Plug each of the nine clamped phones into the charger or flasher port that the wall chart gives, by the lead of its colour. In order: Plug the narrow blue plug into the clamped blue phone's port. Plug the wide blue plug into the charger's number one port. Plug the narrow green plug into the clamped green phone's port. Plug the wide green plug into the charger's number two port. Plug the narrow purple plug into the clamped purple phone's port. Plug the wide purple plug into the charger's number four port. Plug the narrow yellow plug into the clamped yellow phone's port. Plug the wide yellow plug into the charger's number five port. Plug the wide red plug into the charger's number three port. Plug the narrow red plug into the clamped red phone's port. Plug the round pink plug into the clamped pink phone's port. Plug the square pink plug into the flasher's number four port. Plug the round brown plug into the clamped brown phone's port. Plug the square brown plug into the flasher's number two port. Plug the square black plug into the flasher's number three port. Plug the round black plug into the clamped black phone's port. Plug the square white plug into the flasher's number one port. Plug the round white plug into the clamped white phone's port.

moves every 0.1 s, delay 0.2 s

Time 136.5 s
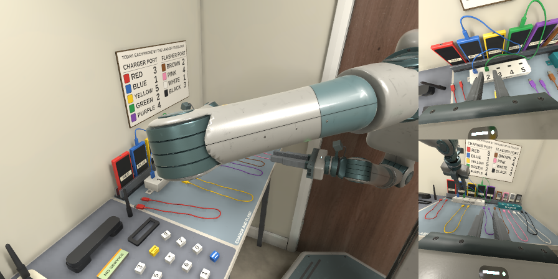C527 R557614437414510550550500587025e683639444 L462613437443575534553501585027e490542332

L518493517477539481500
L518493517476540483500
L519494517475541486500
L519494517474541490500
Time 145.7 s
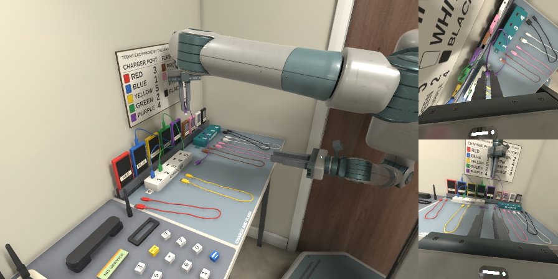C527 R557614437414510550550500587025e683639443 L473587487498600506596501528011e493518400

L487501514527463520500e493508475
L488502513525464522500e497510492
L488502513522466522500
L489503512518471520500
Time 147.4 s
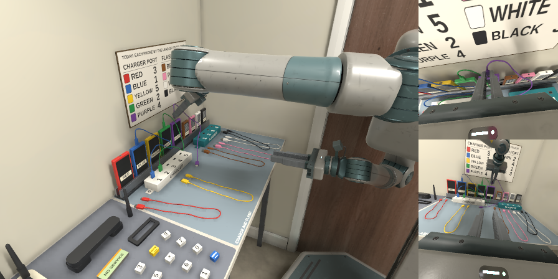C527 R557614437414510550550500587025e683639443 L460596496437571531544500590011e490527394

L501503500501500501500
L501504500
L501505500
L501507500500500500500
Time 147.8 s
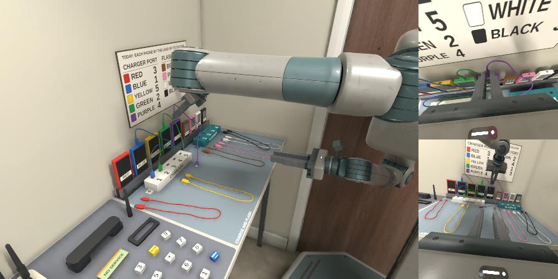C527 R557614437414510550550500587025e683639443 L461597496436570531544500590011e490527394

L501508500
L501511500499500499500
L501514500499500498500
L501514500498500497500
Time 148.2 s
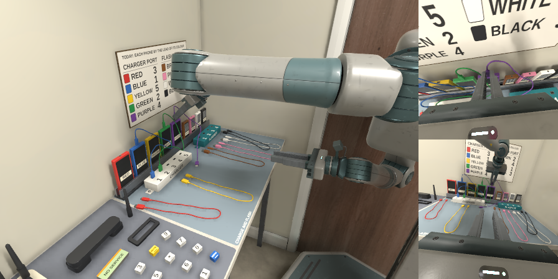C527 R557614437414510550550500587025e683639443 L461598496436569532544500590011e490529394

L501513500498500496500
L501509500498500498500
L501508500499500500500
L501506500
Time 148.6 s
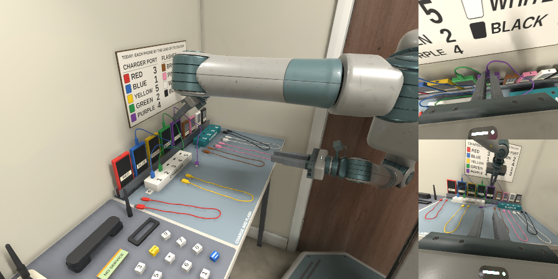C527 R557614437414510550550500587025e683639443 L460600496436570531544499590011e490530395

L501503500
L501502500
hold
hold
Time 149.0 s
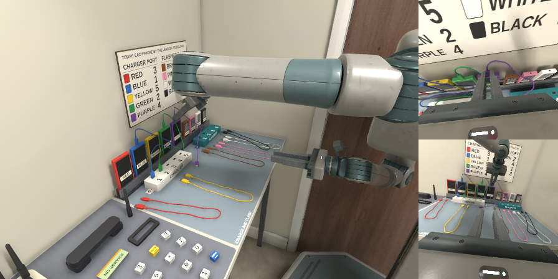C527 R557614437414510550550500587025e683639443 L461600496435569531544500590011e490530395

hold
L501500500500500500500
L501497500
hold
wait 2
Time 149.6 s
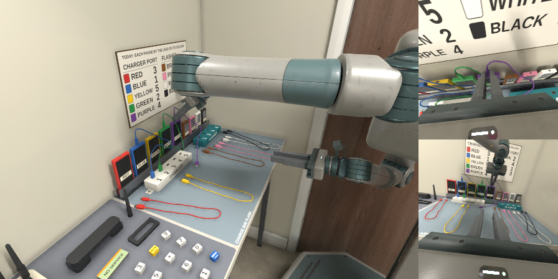C527 R557614437414510550550500587025e683639443 L461600496436570531544500590011e490530395

L502497500501500501516
hold
hold
hold
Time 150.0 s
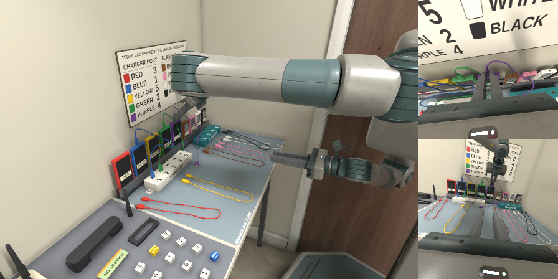C527 R557614437414510550550500587025e683639443 L460600496436570531544500590016e490530395

hold
L504497498
L507494496499501499500
L515488491498503497500
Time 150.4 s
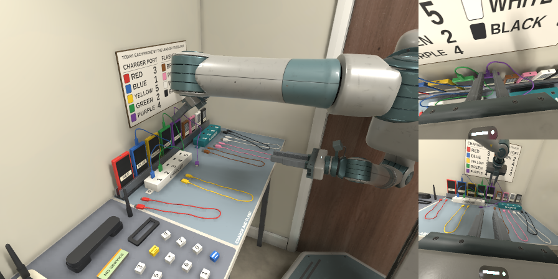C527 R557614437414510550550500587025e683639443 L461599496435570532544500590027e490530394

L522485486497507494500e496485485
L528485480494512490500e494480475
L531489475490518485500
L529496473485523481500
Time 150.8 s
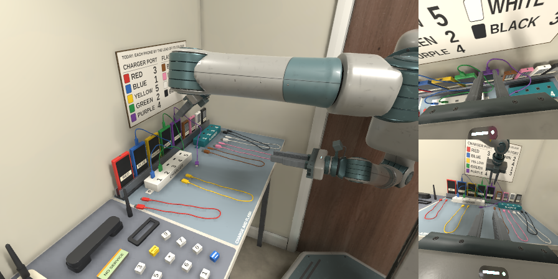C527 R557614437414510550550500587025e683639443 L465596494439572533547500588027e490528392

L525503473482527478500
L520508475479529478500
L517511476478530478500
L516511478476531480500
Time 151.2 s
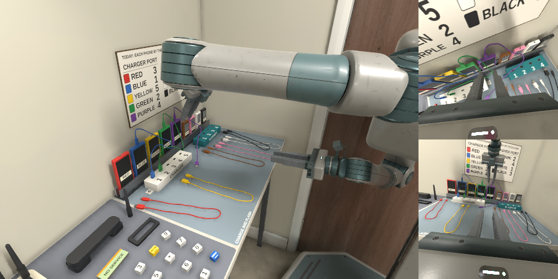C527 R557614437414510550550500587025e683639443 L473596485463587532567502574027e488521382

L515512478474531482500
L515513478473531485500
L514514479472531487500
L514516479470531490500
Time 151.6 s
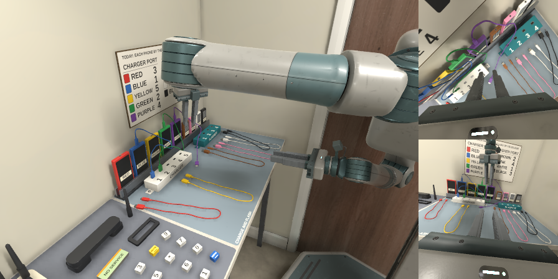C527 R557614437414510550550500587025e683639443 L478600478492599514588501547027e488521383

L513519479470530493500
L513528480471529496500
L511538482473526498500
L509547485478521500500
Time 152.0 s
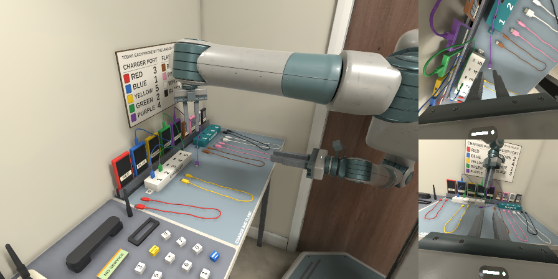C527 R557614437414510550550500587025e683639443 L482606471503599483599500515027e492523398

L507549490484516501500
L505541494490510501500
L503530496
L502516498
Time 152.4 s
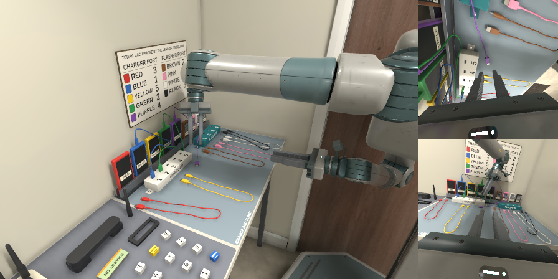C527 R557614437414510550550500587025e683639443 L484620467498592460600499492027e497531412

L501507499500500501500
hold
hold
hold
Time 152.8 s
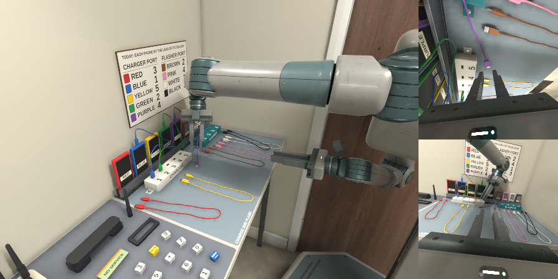C527 R557614437414510550550500587025e683639443 L484626466496591458599499490027e499536415

L501502499497499501493
L501505498494498502500
L501511498487496502500
L501516498482494502500
L501518498480493502500
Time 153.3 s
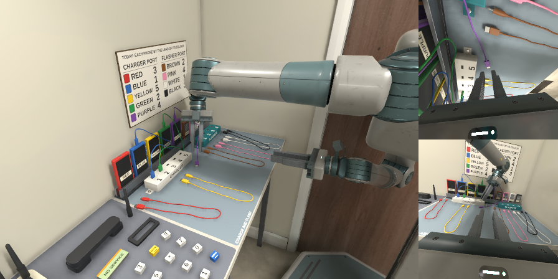C527 R557614437414510550550500587025e683639443 L484627466496590456600500491020e500537417

L501518498482494502500
L502515497486496501500
L502513497
L502512498496499501500
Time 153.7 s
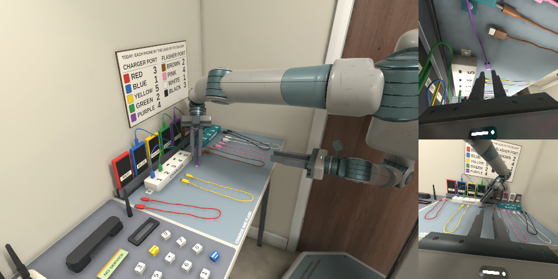C527 R557614437414510550550500587025e683639443 L484633466499579439600500498020e513548432

L502511498
L502510498
L502507499
L501504498
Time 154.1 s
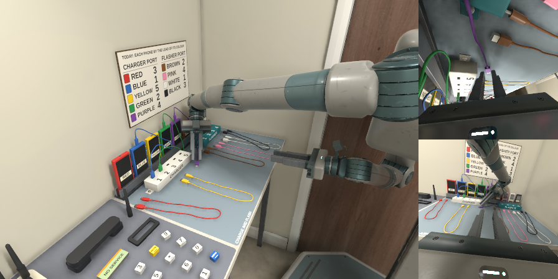C527 R557614437414510550550500587025e683639443 L484637465500575433600500500020e523558440

L501501499
hold
hold
hold
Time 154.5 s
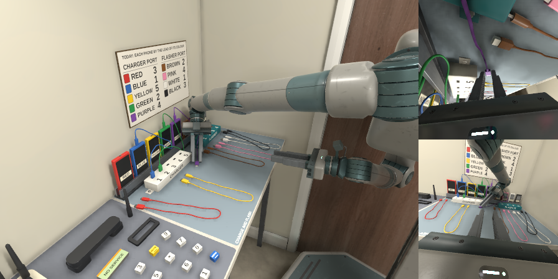C527 R557614437414510550550500587025e683639443 L484639465500575433600500500020e526560442

L502501498500501500481
hold
hold
hold
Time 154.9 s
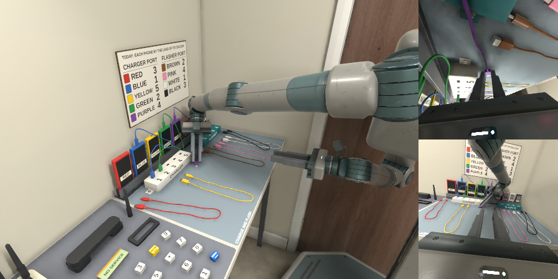C527 R557614437414510550550500587025e683639443 L484639466500575434600501500015e526560442

hold
L502498498499500499500
L502493498
L502484498
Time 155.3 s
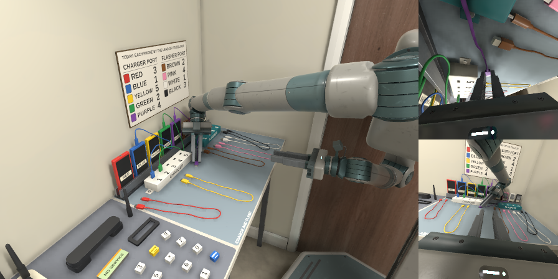C527 R557614437414510550550500587025e683639443 L484639466499575434600501500015e525559441

L502472498
L502461498
L502453497501499500500
L501447497504497500500
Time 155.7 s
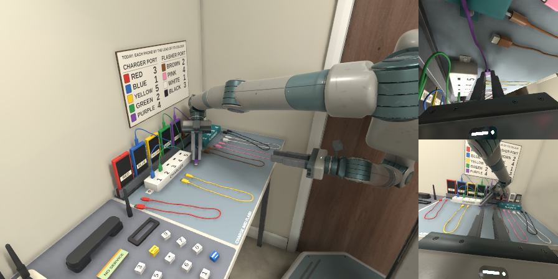C527 R557614437414510550550500587025e683639443 L484636466499574433600501499015e523557440

L498442497508494500500
L494444496515489500500
Re498500501 L490451495522483501500e454449442
L487465494529478503500
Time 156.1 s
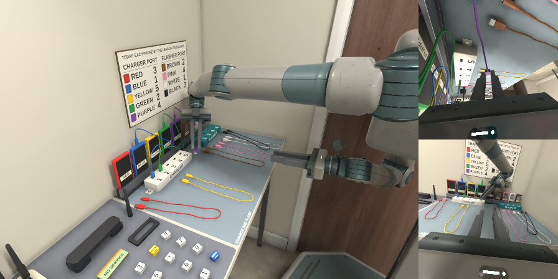C527 R557614437414510550550500587025e683639443 L484621465500576435600501501015e512542433

L486479495534475505500
L485491496536474508500
L485498497536473510500
L484501498536473513500
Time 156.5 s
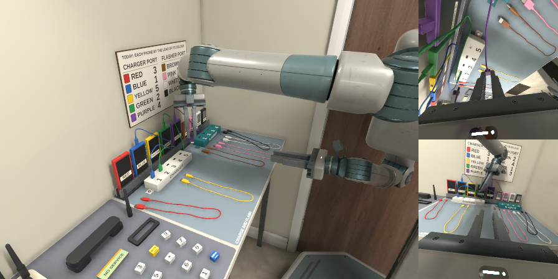C527 R557614437414510550550500587025e683639443 L480608464507591459598502521015e497527411

L484502498535473516500
L484502499534473519500
L484502499532474521500
L484502499530474523500
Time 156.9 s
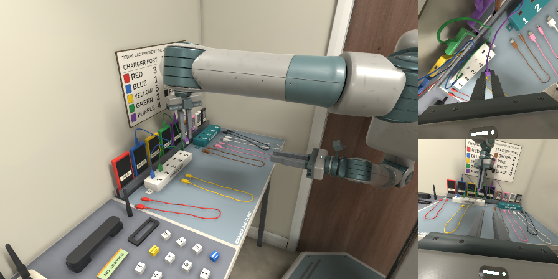C527 R557614437414510550550500587025e683639444 L474608463499600497587502549015e487524382

L484502500528474525500
L484505500525475526500
L484511501523476527500
L486521501519479525500e500535507
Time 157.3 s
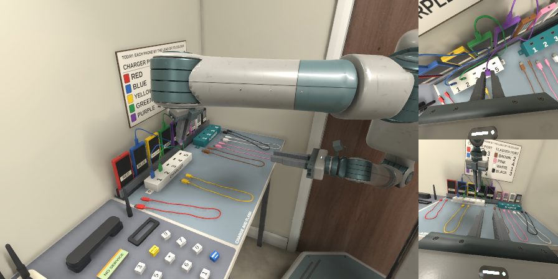C527 R557614437414510550550500587025e683639444 L468610462471592525569502573015e486527363

Re499500500 L489533502515483521500
L493536502510489515500
L496532501505494509500
L499522500
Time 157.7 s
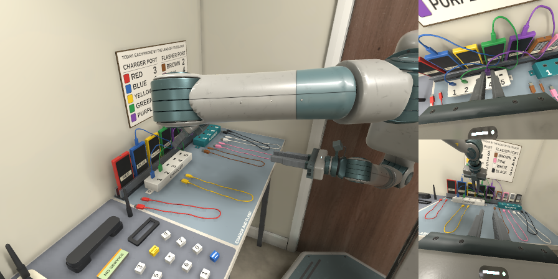C527 R557614437414510550550500587025e683640443 L463616462441574532549501587015e486537362

L501512499
hold
hold
L501499500
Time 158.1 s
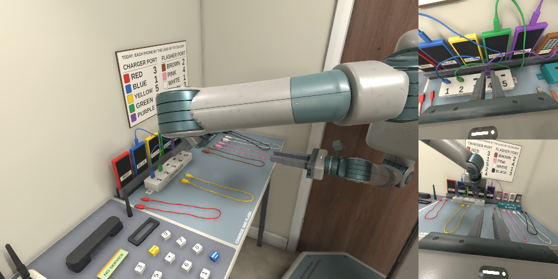C527 R557614437414510550550500587025e683639443 L462625462434567532544500590015e486544366

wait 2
L501500500
L501501500501500501500
L501502500
L501502500
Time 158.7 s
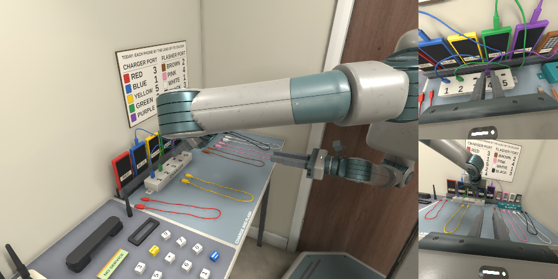C527 R557614437414510550550500587025e683639443 L462625462434567532544500590015e486544366

L501503500
L501505500
L501506500
L501507500
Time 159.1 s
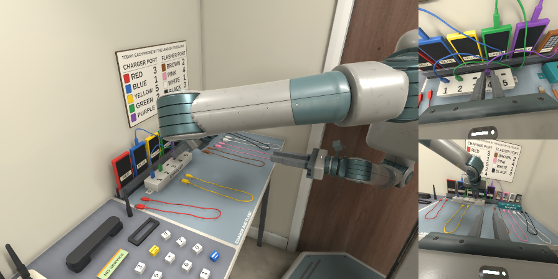C527 R557614437414510550550500587025e683639443 L462627462433567533544500590015e486545366

L501508500499500499500
L501509500
L500511500499500498500
L500512500
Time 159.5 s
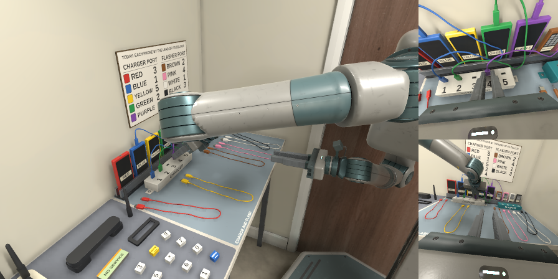C527 R557614437414510550550500587025e683639443 L462628462433566533544500590015e487547366

L500511500499500497500
L500508500499500497500
L501507500499500498500
L501507500499500500500
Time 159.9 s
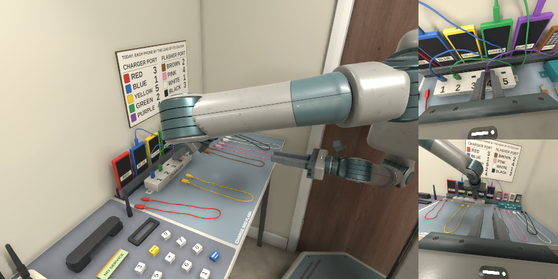C527 R557614437414510550550500587025e683639444 L462629462433567533544500590015e487548367

L501505499499500501500
L501503499
L501502499499500499500
hold
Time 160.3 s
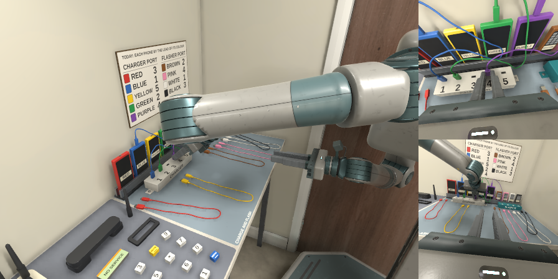C527 R557614437414510550550500587025e683639444 L462629462432566533543500590015e487548367

hold
hold
L501500500
L501497500500500500500
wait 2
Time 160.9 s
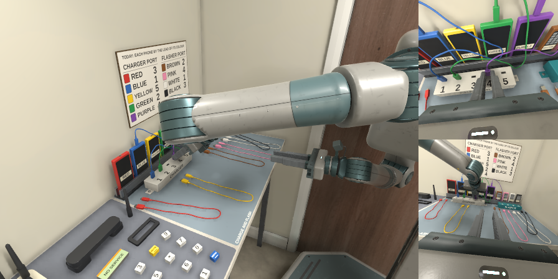C527 R557614437414510550550500587025e683639443 L462629462433567532544500590015e487548367

hold
L501497500500500500512
hold
hold
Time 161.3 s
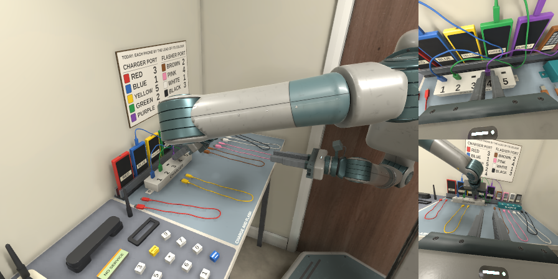C527 R557614437414510550550500587025e683639443 L462629462433567533544500590015e487548366

hold
L502499499
L504496498
L508493496
L514487494
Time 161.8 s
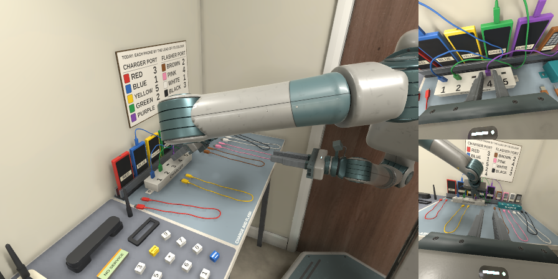C527 R557614437414510550550500587025e683639443 L462629462433567533544500590027e487547366

L519481491e499492496
L523476490e498487495
L522472489
L518467491498503498500
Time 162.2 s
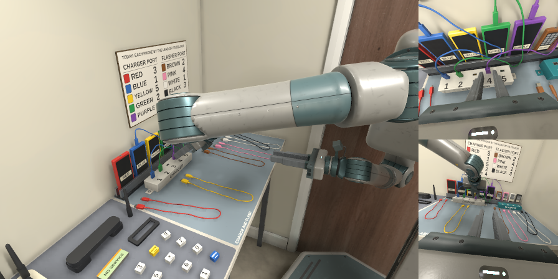C527 R557614437414510550550500587025e683639443 L466625460433567533544500590027e487546365

L512463493496508495500
L508468493493515490500
L506478492489522485500
Re500500500 L505488491486528482500e502463466
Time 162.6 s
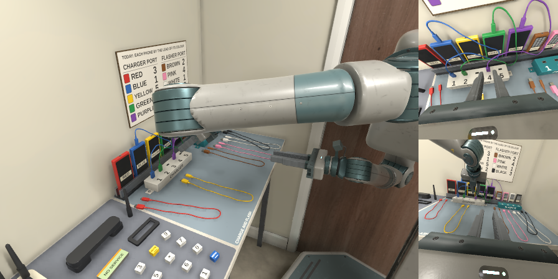C527 R557614437414510550550500587025e683639443 L471615457437569534548500588027e486541361

L505493491483532481500e502459475
Re499500500 L505494491482533482500e502462489
L504494492480534483500
L503495492478535485500
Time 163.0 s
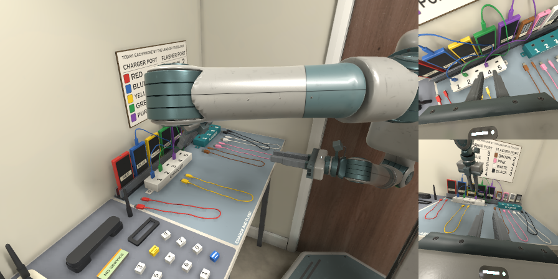C527 R557614437414510550550500587025e683639443 L473612454462585537572502570027e486529351

L503494492477537487500
L504494492476539490500
L505495492475539492500
L505495492475540496500
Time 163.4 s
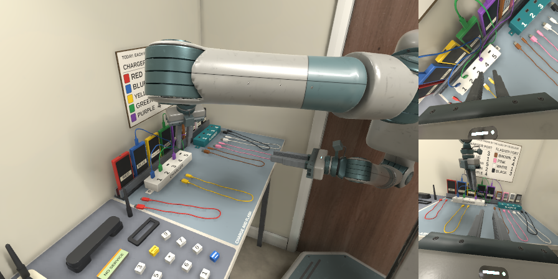C527 R557614437414510550550500587025e683639443 L473610452489596524593502537027e486521353

L505496493476539498500
L504496493478539501500e504492546
L503496493480539503500e505492542
L502496493482539506500e506490536
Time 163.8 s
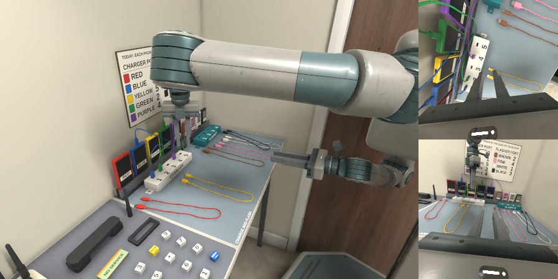C527 R557614437414510550550500587025e683639443 L474609449499600500600501495027e486518367

L502497493484539507500e506490529
L503497494486539508500
L503497495488539508500
L503497496491539508500
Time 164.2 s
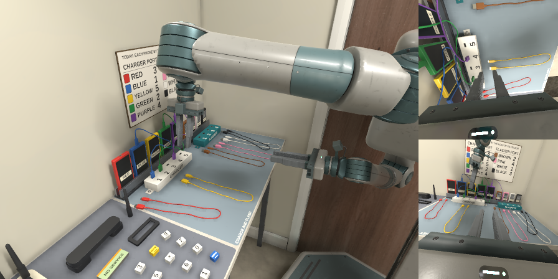C527 R557614437414510550550500587025e683639443 L474609447490598483588500453027e488515378

L503498495493539508500
L504498495495539507500
L505498495496539507500
L505498496497539506500e499493484
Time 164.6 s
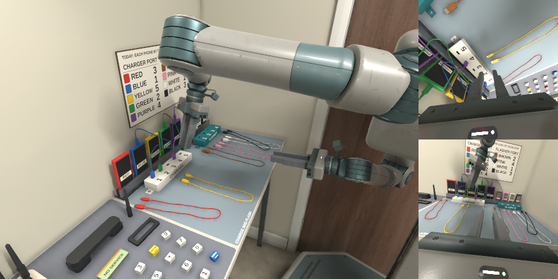C527 R557614437414510550550500587025e683639443 L475608446473594481560501420027e489512381

L506498497498539505500e498496479
L506499497499538504500e496502471
L506501496500538503500
L506510496500537502500e494517462
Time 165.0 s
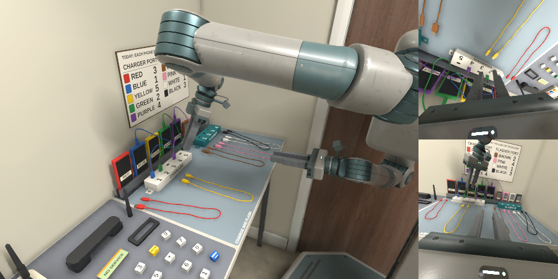C527 R557614437414510550550500587025e683639443 L476608445461592492521500402027e488510375

L506521496500536501500e494527463
L506533497500531501500
L505541498500524501500
L504541499500516501500
